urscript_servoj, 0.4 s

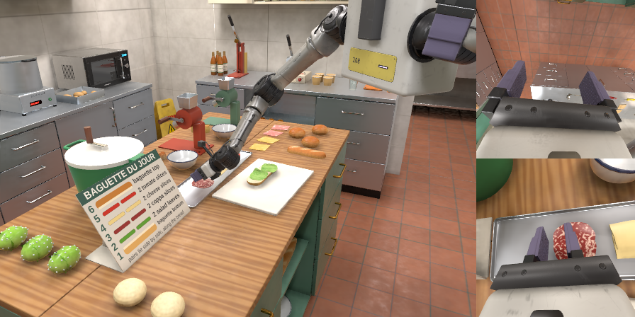R joints 33 38 -77 66 -10 -60 -64, 540 -413 57, 60 -55 -59, -67 -74 1, 30. L joints 13 106 8 107 -66 96 -32, 374 503 663, 13 -9 -99, -78 -63 -5, 94. Torso joints 671. Base. Camera 815 902 732, -30 -86 -41, -94 33 -1
servoj([0.5844, 0.6573, -1.3437, 1.1524, -0.1786, -1.0546, -1.1172]) # right
rq_move(174) # right
servoj([0.2240, 1.8531, 0.1321, 1.8675, -1.1493, 1.6676, -0.5583]) # left
rq_move(0) # left
set_torso([0.671])
set_base([0.000, 0.000, 0.0000])

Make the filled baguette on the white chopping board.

servoj([0.6005, 0.5578, -1.3455, 0.8897, -0.2112, -0.8935, -1.0818]) # right
set_base([0.000, 0.000, -0.0001])
